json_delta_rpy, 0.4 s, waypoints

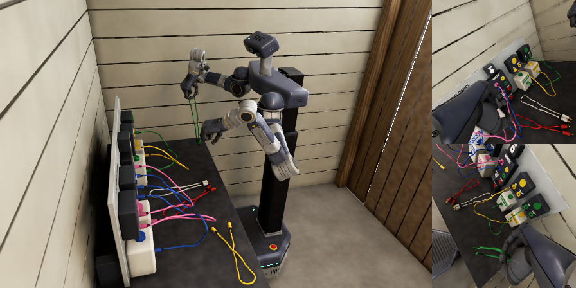R 376 -173 368, -27 -14 -95, 86 42 -31, 0, tips 18 37 107, 19 54 108, 7 45 64, -10 42 58, -22 41 52. L 406 341 387, 12 -25 -96, -88 43 -22, 12, tips 15 -28 124, 16 -66 125, 6 -44 75, -10 -40 66, -21 -39 59. Base. Camera 665 1408 1014, -23 -83 -51, -97 25 2

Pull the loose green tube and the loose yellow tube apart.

{"right": {"position": {"x": -28.8, "y": 78.3, "z": -40.7}, "rotation": {"roll": 0.3, "pitch": 0.2, "yaw": -7.9}, "thumb": {"thumb_x": -0.2, "thumb_y": 4.9, "thumb_z": -2.4}, "index": {"index_x": 0.9, "index_y": -4.5, "index_z": -2.4}, "middle": {"middle_x": 0.0, "middle_y": 0.1, "middle_z": 0.0}, "ring": {"ring_x": -0.1, "ring_y": 0.2, "ring_z": -0.1}, "little": {"little_x": 0.6, "little_y": -0.8, "little_z": 0.7}}, "left": {"position": {"x": 0.1, "y": 0.5, "z": -0.2}, "grip": 0.12, "thumb": {"thumb_x": 0.2, "thumb_y": -0.4, "thumb_z": 0.0}, "index": {"index_x": -0.2, "index_y": 0.0, "index_z": 0.0}, "middle": {"middle_x": -0.1, "middle_y": 0.0, "middle_z": -0.1}, "ring": {"ring_x": -0.1, "ring_y": -0.1, "ring_z": -0.5}, "little": {"little_x": 0.6, "little_y": 0.0, "little_z": -0.8}}, "base": {"forward": 0.0, "left": 0.3, "turn_left": 0.0}}
